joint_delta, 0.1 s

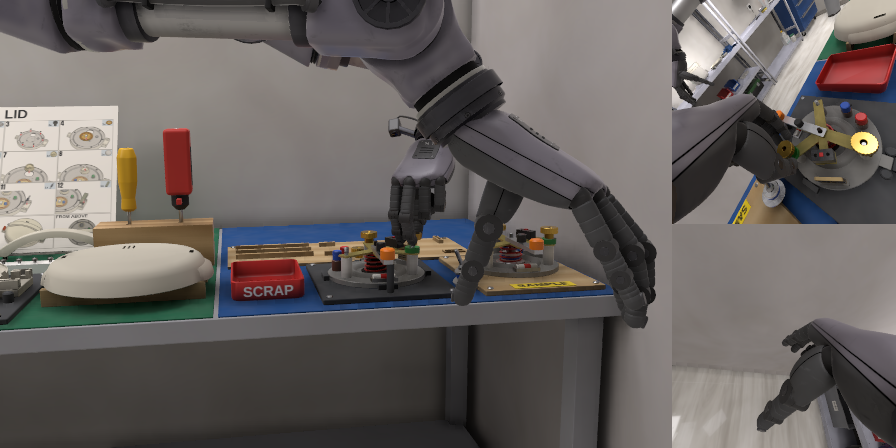R joints 28 -15 58 161 50 -170, 622 -8 113, 0 0 -100, 100 0 0, 96, tips 15 -12 123, 26 105 124, 5 106 125, -16 106 122, -40 102 103. L joints 31 28 41 56 -97 -123, 431 451 69, 0 0 -100, 17 99 0, 28, tips 15 -26 124, 22 -69 125, 5 -68 125, -11 -40 66, -27 -38 59. Torso joints 756. Base. Camera 627 -523 253, -30 94 -17, 95 30 -1

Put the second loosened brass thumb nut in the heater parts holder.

L500500501500500501494t500497500i500503500m500503500r500500500l500500500 B500500500
